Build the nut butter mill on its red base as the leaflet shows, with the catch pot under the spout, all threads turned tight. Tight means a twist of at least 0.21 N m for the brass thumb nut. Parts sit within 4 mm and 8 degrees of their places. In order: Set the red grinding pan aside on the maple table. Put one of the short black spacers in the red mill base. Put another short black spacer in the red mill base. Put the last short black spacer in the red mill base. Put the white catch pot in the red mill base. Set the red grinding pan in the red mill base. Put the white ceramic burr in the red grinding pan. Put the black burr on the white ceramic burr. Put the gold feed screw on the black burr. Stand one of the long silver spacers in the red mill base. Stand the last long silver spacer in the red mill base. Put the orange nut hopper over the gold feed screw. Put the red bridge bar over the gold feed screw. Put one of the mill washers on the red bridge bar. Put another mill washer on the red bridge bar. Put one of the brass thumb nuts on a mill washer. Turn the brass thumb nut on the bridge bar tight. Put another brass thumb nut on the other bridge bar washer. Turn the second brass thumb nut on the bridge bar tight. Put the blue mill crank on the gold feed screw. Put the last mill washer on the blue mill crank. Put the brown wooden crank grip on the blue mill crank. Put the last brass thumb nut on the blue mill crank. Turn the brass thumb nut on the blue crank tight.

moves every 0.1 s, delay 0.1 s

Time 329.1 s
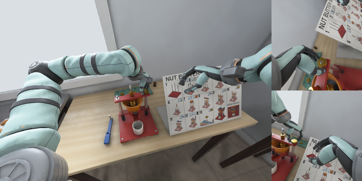C539 R539554319452586514497482598026t513520605i520559605m506559605e613539239 L503569338500600499452500412034t513484605i518438606m503438605e417532323 E528529

hold
hold
hold
hold
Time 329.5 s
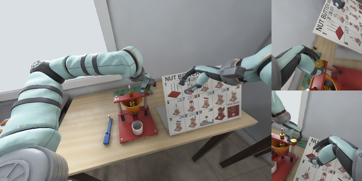C539 R538554319451586514497482598026t513520605i520559605m506559605e612539239 L503569337500600500452500412033t512484605i518438606m503438605e417531323 E528529

L490498499
L484497497
L502497488
L524498483
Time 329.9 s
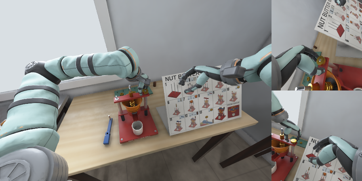C539 R539554319451586514497482598026t513520605i520559605m506559605e612539239 L500569337500600500452500412034t512484605i518437606m503438605e413531321 E528529

L527499494
L516499509
L492498517
L471498517
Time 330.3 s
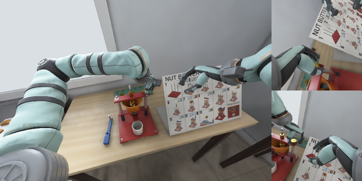C539 R538554319451586514497482598026t513520605i520559605m506559605e612539239 L508569336500600499452499412033t512484605i518438606m503437605e422531325 E528529

L470499504
L483499490
L510499480
L530498480
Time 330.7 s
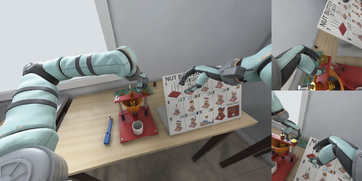C539 R539554319452586514497482598026t513520605i520559605m506559605e613539239 L499569338501600500452500412034t513484605i518438606m503438605e413532321 E528529

L530498492
L516498508
L490498517
L470499517
